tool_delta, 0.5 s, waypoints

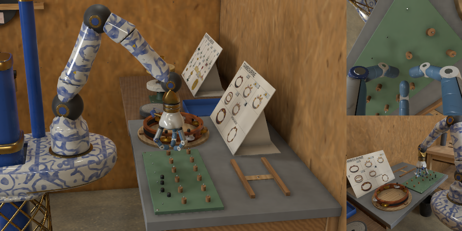R -2 776 1686, 1 100 0, 95 -1 32, 21, tips 0 -19 132, 16 9 132, -16 10 132. Base. Camera 1705, 0 36 93, 100 0 0

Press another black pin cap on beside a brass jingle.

R414436523501499509499t500500500i500500500m500500500 B500500500
